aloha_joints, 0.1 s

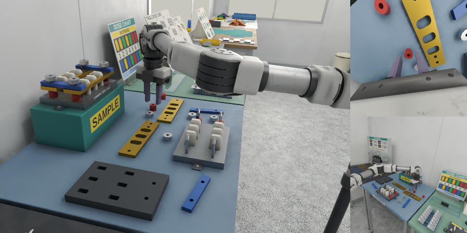R joints -16 95 89 75 85 92 51, 811 -226 42, 0 0 -100, -94 33 0, 35. Torso joints 597. Base. Camera 596 683 429, 13 -89 -44, -99 -16 4
[-0.278, 1.661, 1.560, 1.301, 1.483, 1.604, 0.885, 0.32, 0.597, 0.000, 0.000, 0.000]

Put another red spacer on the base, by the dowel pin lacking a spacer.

[-0.280, 1.639, 1.576, 1.308, 1.500, 1.581, 0.883, 0.32, 0.597, 0.000, 0.000, 0.000]
